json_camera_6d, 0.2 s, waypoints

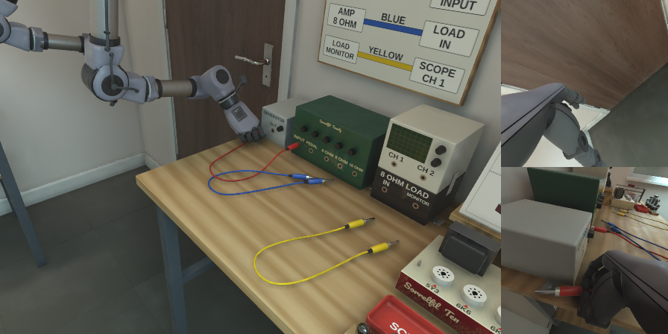R 15 -95 1164, 23 58 78, 57 57 -59, 0, tips 15 36 107, 21 53 108, 5 44 72, -11 40 64, -27 38 58. L -497 -264 1438, -33 70 64, -68 30 -67, 96, tips 15 12 123, 26 -105 124, 5 -106 125, -16 -106 122, -40 -102 103. Base. Camera 542, 3 -84 -54
{"right": {"position": [0.015, -0.095, 1.164], "rotation": [0.784, -0.588, 0.198, 0.575, 0.567, -0.590], "gripper": 0.000, "thumb": [0.015, 0.036, 0.107], "index": [0.021, 0.053, 0.108], "middle": [0.005, 0.044, 0.072], "ring": [-0.011, 0.040, 0.064], "little": [-0.027, 0.038, 0.058]}, "left": {"position": [-0.497, -0.264, 1.438], "rotation": [0.656, 0.655, -0.375, -0.679, 0.295, -0.673], "gripper": 0.096, "thumb": [0.015, 0.012, 0.123], "index": [0.026, -0.105, 0.124], "middle": [0.005, -0.106, 0.125], "ring": [-0.016, -0.106, 0.122], "little": [-0.040, -0.102, 0.103]}, "base": [0.000, 0.000, 0.000]}

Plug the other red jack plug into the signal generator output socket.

{"right": {"position": [0.010, -0.100, 1.156], "rotation": [0.784, -0.588, 0.198, 0.575, 0.567, -0.590], "gripper": 0.000, "thumb": [0.016, 0.041, 0.106], "index": [0.021, 0.048, 0.106], "middle": [0.005, 0.044, 0.069], "ring": [-0.011, 0.040, 0.061], "little": [-0.027, 0.038, 0.056]}, "left": {"position": [-0.497, -0.264, 1.438], "rotation": [0.656, 0.655, -0.375, -0.679, 0.295, -0.673], "gripper": 0.096, "thumb": [0.015, 0.012, 0.123], "index": [0.026, -0.105, 0.124], "middle": [0.005, -0.106, 0.125], "ring": [-0.016, -0.106, 0.122], "little": [-0.040, -0.102, 0.103]}, "base": [0.000, 0.000, 0.000]}
